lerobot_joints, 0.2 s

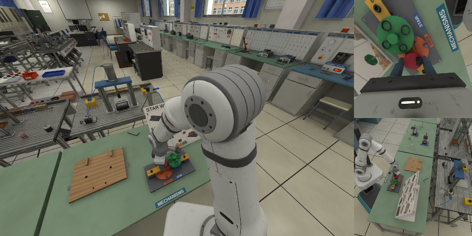R joints -47 18 130 -1 32 -47, 327 283 97, 0 0 -100, -100 -8 0, 49. Torso joints 474. Base. Camera 8 161 715, 75 10 -65, 13 -99 0
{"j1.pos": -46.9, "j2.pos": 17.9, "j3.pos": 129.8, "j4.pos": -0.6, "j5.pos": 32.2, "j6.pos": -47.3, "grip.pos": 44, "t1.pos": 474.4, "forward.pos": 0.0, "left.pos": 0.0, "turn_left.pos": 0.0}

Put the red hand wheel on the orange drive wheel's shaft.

{"j1.pos": -47.0, "j2.pos": 19.8, "j3.pos": 130.1, "j4.pos": -0.6, "j5.pos": 30.1, "j6.pos": -47.2, "grip.pos": 35, "t1.pos": 474.3, "forward.pos": 0.0, "left.pos": 0.0, "turn_left.pos": 0.0}
